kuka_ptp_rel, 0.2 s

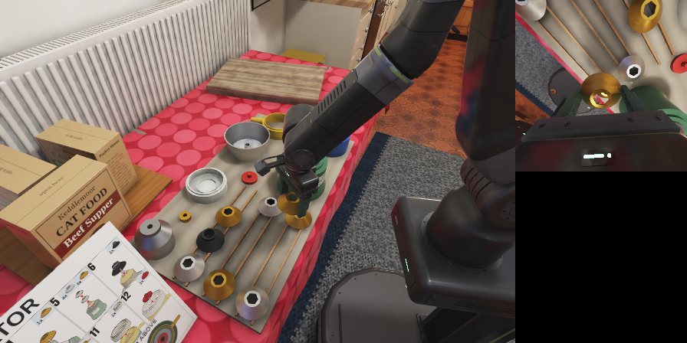R joints -2 37 109 1 34 -34, 445 -49 130, 0 1 -100, 58 -81 0, 73. Torso joints 478. Base. Camera 458 432 687, 11 -71 -69, -99 -15 0

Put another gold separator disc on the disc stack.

PTP_REL {A1 4.95, A2 -4.50, A3 -1.43, A4 -0.32, A5 6.05, A6 -1.85}
GRIP(63.4)
